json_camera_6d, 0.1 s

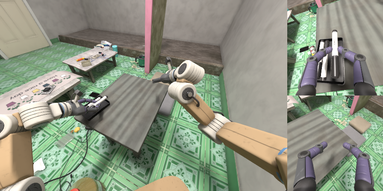R 92 -90 570, -28 -5 96, 93 -25 26, 41, tips 0 -29 146, 0 29 146. L -251 43 535, 35 -8 93, 82 50 -26, 11, tips 0 14 146, 0 -14 146. Camera 884, 0 -71 -70
{"right": {"position": [0.092, -0.090, 0.570], "rotation": [-0.230, -0.966, -0.119, 0.931, -0.254, 0.262], "gripper": 0.041, "thumb": [0.000, -0.029, 0.146], "index": [0.000, 0.029, 0.146]}, "left": {"position": [-0.251, 0.043, 0.535], "rotation": [0.447, -0.862, -0.238, 0.824, 0.501, -0.265], "gripper": 0.011, "thumb": [0.000, 0.014, 0.146], "index": [0.000, -0.014, 0.146]}}

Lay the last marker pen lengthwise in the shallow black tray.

{"right": {"position": [0.092, -0.089, 0.571], "rotation": [-0.230, -0.966, -0.118, 0.931, -0.253, 0.262], "gripper": 0.041, "thumb": [0.000, -0.029, 0.145], "index": [0.000, 0.029, 0.146]}, "left": {"position": [-0.269, 0.048, 0.537], "rotation": [0.476, -0.843, -0.252, 0.793, 0.535, -0.291], "gripper": 0.000, "thumb": [0.000, 0.004, 0.141], "index": [0.000, 0.002, 0.140]}}
